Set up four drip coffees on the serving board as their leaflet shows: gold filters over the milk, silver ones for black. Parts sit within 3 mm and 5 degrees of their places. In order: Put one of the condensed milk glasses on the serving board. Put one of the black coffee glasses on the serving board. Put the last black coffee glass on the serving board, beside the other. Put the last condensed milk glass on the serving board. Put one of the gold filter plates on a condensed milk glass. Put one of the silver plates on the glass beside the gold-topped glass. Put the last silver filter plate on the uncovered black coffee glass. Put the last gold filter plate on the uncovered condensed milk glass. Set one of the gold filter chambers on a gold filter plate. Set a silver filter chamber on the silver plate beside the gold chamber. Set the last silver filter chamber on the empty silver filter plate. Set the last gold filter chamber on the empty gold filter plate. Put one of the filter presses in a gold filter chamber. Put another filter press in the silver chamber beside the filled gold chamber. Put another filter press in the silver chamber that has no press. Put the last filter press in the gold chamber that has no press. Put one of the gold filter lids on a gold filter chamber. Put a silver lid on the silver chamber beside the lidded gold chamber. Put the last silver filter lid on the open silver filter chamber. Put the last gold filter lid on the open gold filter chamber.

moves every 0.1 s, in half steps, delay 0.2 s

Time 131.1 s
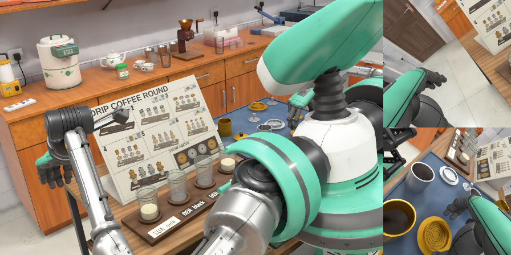C526 R589660572500600500418500443067t515506624i524588626m506588625r490540566l479539559e654606521 L432612415500600500563500422096t515512623i521394624m504394625r487393622l472396602e482606333

R500512500t500502500i500496500m500498500r500500501l500500501
R500508500t500507500m500496500r500501500l500500499
Rt500498500m500499500r500500501l500500501
R500502500
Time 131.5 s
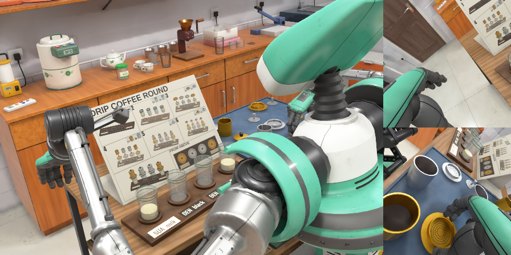C526 R589664572500600500418500443058t515512624i523584626m506584625r490540565l479539559e654607521 L432612415500600500563500422096t515512623i521394624m504394625r487393622l472396602e482606333

Rt500499500i500498500m500497500
R502502499i500496500m500495500
Ri500496500
Ri500499500m500501500
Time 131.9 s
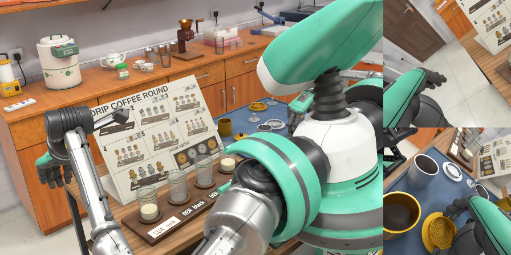C526 R589664572500600500418500443058t515511624i524584626m506583625r490540566l478539560e654607521 L432612415500600500563500422096t515512623i521394624m504394625r487393622l472396602e482606333

Rt500509499i499497499m500497499r500500499l501500499
Rt501518498i499493499m500493498r500500497l501500497
R500502500t502524496i499488499m500488498
Rr500500497l501500497
Rt501525496i499487499m500488498r500500497l501500497
